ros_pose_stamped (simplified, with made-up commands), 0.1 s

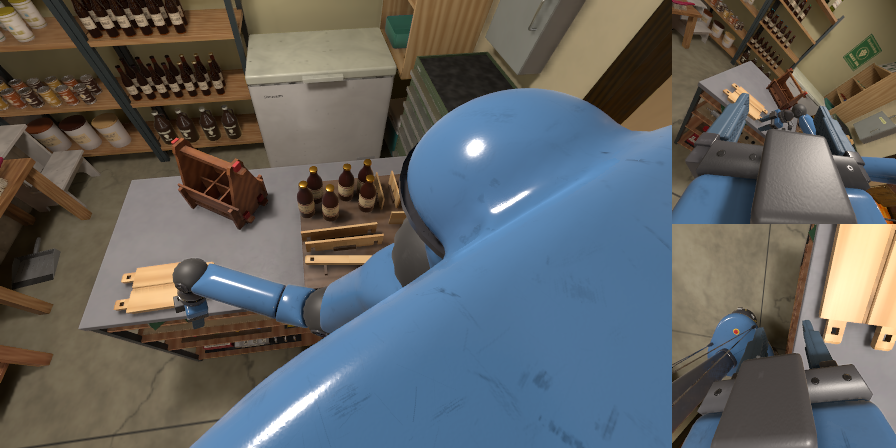R 506 77 75, 11 32 -94, 94 -34 0, 51. L 313 344 443, 86 -50 -13, -36 -76 53, 94. Base. Camera 78 -49 878, 37 -39 -84, -72 -69 0
right_pose: {position: {x: 0.5064, y: 0.0766, z: 0.0753}, orientation: {x: -0.806, y: -0.565, z: -0.142, w: 0.101}}
right_gripper: {position: 0.0512}
left_pose: {position: {x: 0.3125, y: 0.3441, z: 0.4433}, orientation: {x: 0.751, y: 0.015, z: 0.563, w: 0.344}}
left_gripper: {position: 0.0940}
base: {forward: 0.0000, left: 0.0000, turn_left: 0.000}

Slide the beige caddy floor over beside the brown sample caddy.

right_pose: {position: {x: 0.5066, y: 0.0757, z: 0.0753}, orientation: {x: -0.806, y: -0.565, z: -0.142, w: 0.101}}
left_pose: {position: {x: 0.3130, y: 0.3430, z: 0.4436}, orientation: {x: 0.752, y: 0.015, z: 0.563, w: 0.344}}
base: {forward: 0.0014, left: 0.0299, turn_left: -0.111}
